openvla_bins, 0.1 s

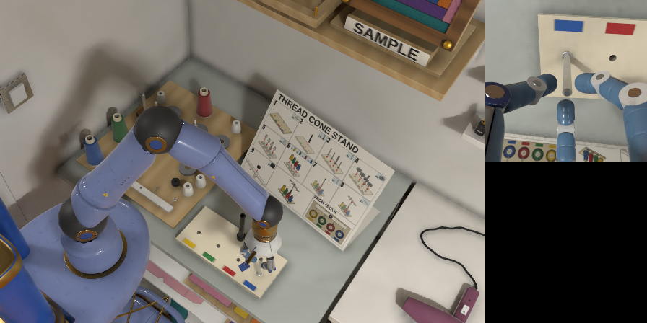R 49 259 1452, -3 57 82, -45 -74 50, 21, tips 0 -18 146, 16 9 146, -17 9 146. Base. Camera 1439, 4 -59 -80

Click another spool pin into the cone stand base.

124 117 126 128 128 128 40 128 127 129 128 128 129 128 128 128 128 128 128
